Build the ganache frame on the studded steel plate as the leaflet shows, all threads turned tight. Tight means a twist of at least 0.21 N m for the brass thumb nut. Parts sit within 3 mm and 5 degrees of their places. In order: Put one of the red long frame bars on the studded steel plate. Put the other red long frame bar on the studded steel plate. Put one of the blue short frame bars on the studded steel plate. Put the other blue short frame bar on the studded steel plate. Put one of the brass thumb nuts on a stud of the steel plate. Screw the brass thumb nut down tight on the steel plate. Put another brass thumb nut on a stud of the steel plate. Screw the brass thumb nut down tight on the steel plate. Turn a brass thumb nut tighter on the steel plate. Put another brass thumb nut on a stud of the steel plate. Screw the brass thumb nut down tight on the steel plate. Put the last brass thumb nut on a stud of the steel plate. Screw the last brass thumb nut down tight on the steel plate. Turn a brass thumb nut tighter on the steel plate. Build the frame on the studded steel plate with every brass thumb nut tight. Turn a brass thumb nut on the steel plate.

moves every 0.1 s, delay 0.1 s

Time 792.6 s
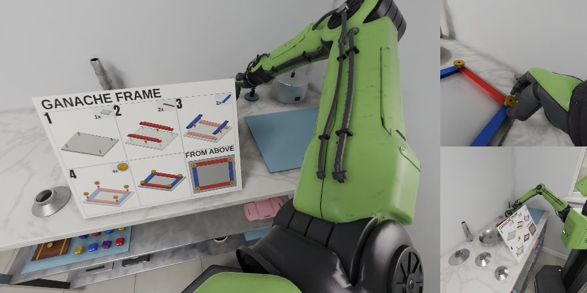C549 R509607410471596497464492593030t513525624i520572626m505567624r490542559e558524335 E462548

Rt503494501i502500500r500499504
Rr500499504
hold
Rt500496501
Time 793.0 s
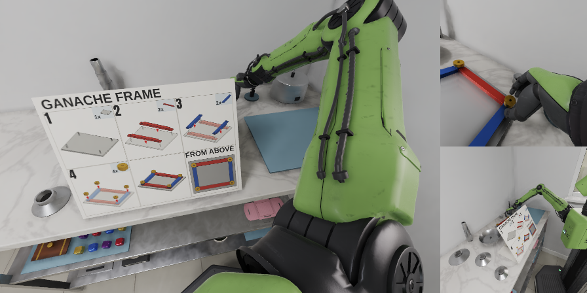C549 R509607410471596497464492593036t517521624i524572626m506572625r490541565e559524335 E462548

R499501499t500497501
Rt499494501i500503500m500503501
R500493500500498501500t499484500i500512500m500511501
R500482500500494501500t499476498i500517499m500517500
R498469497499492504500t499485499i500514500
R496461492498491507500t499496500
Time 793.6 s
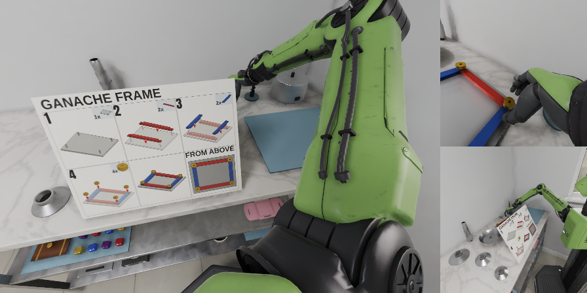C549 R509604410470595495460492591060t516507625i524582626m506582626r490541566e560523334 E462548

R494461485497493511500t499504500i500502500m500502500
R491465479496495514500t500504500
R488469475495495515500
R488469474495495515500
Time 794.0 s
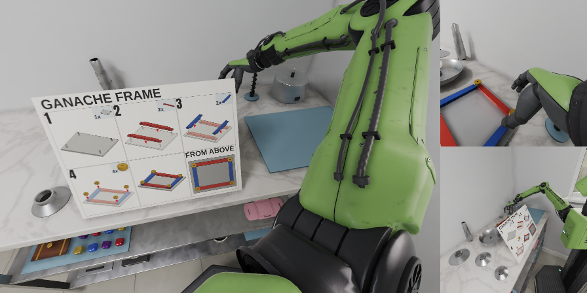C549 R506588404457589488452489587071t515504624i524589626m506590625r490541566e568520329 E462548

R489472476496495513500
R490476479497495511500
R493482484497496509500
R495488488498497506500
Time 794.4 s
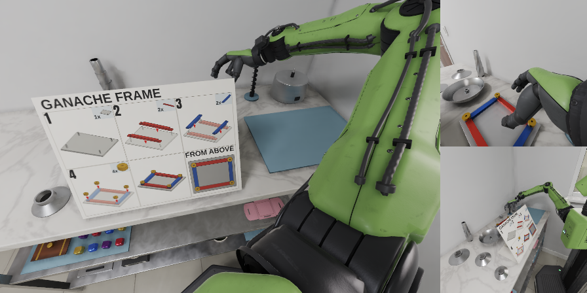C549 R500575394442579479448484584070t515504624i524589625m506589625r490541566e576522324 E462548

R497494493499498503500
R499497497
hold
hold
